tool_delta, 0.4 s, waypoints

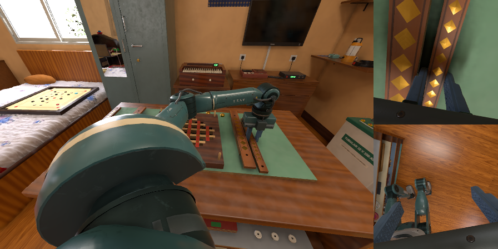R 427 88 -257, 0 100 0, 41 0 -91, 110. L 285 404 472, 0 100 -1, 99 0 -11, 27. Base. Head 66 35. Camera 1230, 0 57 82, 100 0 0

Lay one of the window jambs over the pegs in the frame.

R500500500 L500500460500500500492 B500500500
